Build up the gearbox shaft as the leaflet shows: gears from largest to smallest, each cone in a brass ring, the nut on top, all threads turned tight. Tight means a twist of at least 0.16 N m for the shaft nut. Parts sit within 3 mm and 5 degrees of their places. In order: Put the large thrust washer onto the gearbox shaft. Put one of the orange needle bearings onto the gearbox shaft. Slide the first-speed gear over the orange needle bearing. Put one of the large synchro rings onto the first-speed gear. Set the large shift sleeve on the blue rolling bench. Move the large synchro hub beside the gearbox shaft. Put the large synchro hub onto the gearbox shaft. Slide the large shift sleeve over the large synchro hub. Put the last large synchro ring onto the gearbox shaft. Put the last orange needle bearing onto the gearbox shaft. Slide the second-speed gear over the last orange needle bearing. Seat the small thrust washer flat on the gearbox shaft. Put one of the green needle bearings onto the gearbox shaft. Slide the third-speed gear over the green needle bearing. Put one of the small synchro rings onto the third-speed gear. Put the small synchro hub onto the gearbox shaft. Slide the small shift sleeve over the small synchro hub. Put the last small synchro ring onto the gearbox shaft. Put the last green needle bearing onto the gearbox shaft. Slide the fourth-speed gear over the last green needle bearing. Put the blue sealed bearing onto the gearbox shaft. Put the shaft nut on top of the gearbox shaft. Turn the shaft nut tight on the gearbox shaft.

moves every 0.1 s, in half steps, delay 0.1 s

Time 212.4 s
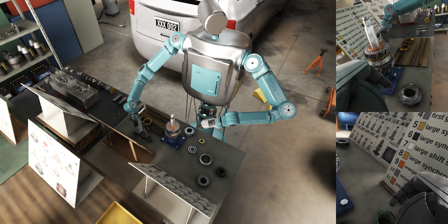C548 R454768440550586496492500400030t515516624i515578625m506543575e453709530 L544744441495589546599500510059t515505625i515405627m506456574e642702428

R501522498
R500510500
hold
hold
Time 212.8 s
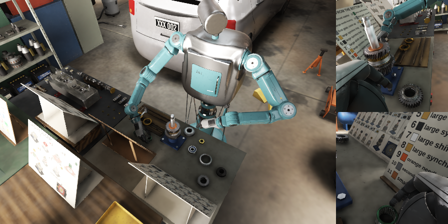C548 R454772440550587496492500400030t515516624i515578625m506543575e454710529 L544744441495589546599500510059t515505625i515405627m506456574e642702428

hold
Rt500505500i500496500
R500498500
Ri500496500
Rt500504500i500496500
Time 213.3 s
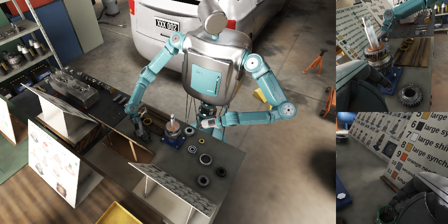C548 R454772440550587496492500400024t515520624i515574625m506543575e454710529 L544744441495589546599500510059t515505625i515405627m506456574e642702428

Ri500496500
Rt500503500i500496500
Rt500503500i500496500
Rt500499500i501500500
Rt501509498i502492498m500500498
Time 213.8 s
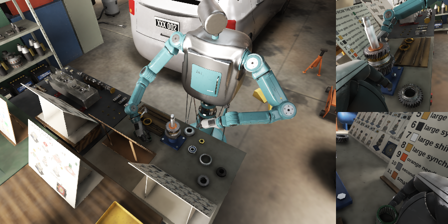C548 R454772440550587496492500400020t515523624i515570625m507543575e454710529 L544744441495589546599500510059t515505625i515405627m506456574e642702428

Rt502519495i503482495m500500497
Rt502525493i503476493m500500497
Rm500500497
Rt502525493i502476493m500500497
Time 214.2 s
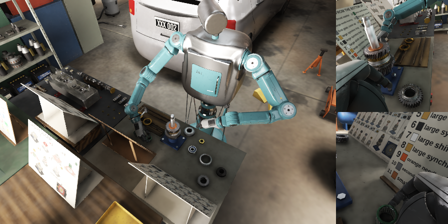C548 R454772440550587496492500400017t515525624i516568625m507544571e454710529 L544744441495589546599500510059t515505625i515405627m506456574e642702428

Rt503524493i502477492m500500497
Rm500500497
Rm500500497
Li500497499
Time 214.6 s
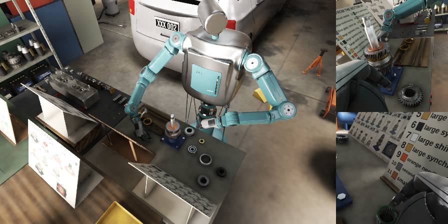C548 R454772439550587496492500400017t515525624i515568625m507544567e454710529 L544744441495589546599500510059t515505625i515405627m506456574e642702428

R499496502t503525492m500500497
R500478500e488488510
R502458501e480482517
R504442500i504477492m500501498e475478523
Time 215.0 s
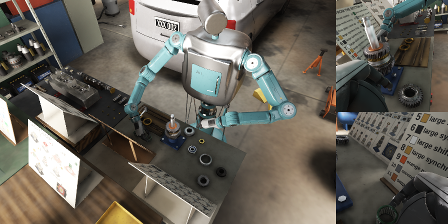C548 R454769439550587496491500400016t515525624i515568625m507544564e453709530 L544744441495589546599500510058t515505625i515406627m506456574e642702428

R513434500e475478523
R528418498e474474525
R539406497e475470523
R544400497e476468517
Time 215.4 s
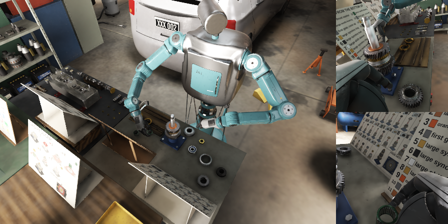C548 R458754439549587496491500400017t515525624i515568625m507545563e448704535 L544744441495589546599500510058t515505625i515406627m506456574e642702428

R544398497e478468509
R546400498e480468504
R548402497
R555404496
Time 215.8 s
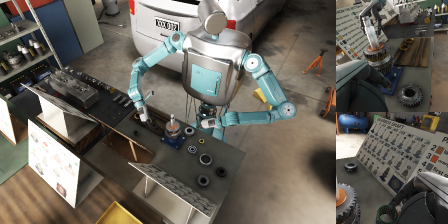C548 R467733439549587496491500400017t515525624i515568625m507545563e443698537 L544744441495589546599500510058t515505625i515406627m506456574e642702428

R558406495
R562408497
R564414496
R566430497
